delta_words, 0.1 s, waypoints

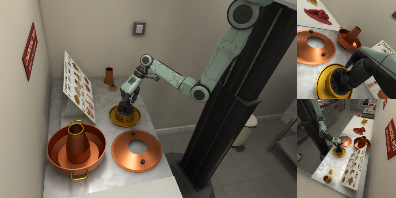R 4 807 926, -1 100 -1, -69 -2 -72, 19, tips 19 30 149, 20 83 150, 8 54 76, -13 51 67. Camera 942, 9 63 77, 99 -14 0

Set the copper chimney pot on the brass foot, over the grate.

R up 17 tipaway 0 open 2t500498500i499502500m500498508r500498506
